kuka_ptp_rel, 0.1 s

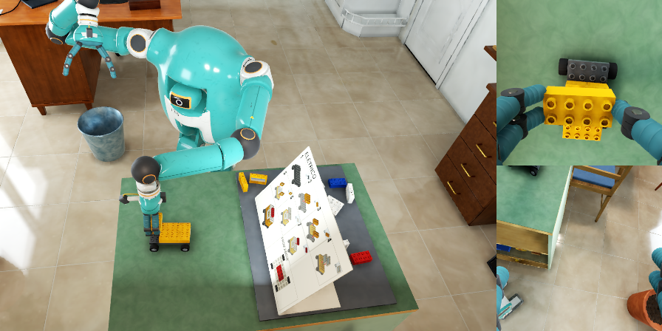R joints 45 84 32 141 -68 101 -69, 306 -261 1193, 57 29 -77, 68 -69 25, 126, tips 0 -75 146, 12 74 147, -12 74 147. L joints 94 41 -61 63 -95 98 -111, 599 156 987, 1 -1 -100, -88 -48 -1, 57, tips 0 37 145, 12 -37 147, -12 -37 147. Torso joints 468. Base. Camera 1075 598 1964, -62 -22 -75, -41 91 8

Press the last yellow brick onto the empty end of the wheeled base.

R: PTP_REL {A1 -0.05, A2 -0.06, A3 0.04, A4 -0.01, A5 -0.03, A6 0.04, A7 -0.04}
L: PTP_REL {A1 -0.62, A2 -0.63, A3 -0.37, A4 0.21, A5 -0.23, A6 -0.59, A7 0.35}
L: GRIP(42.7)
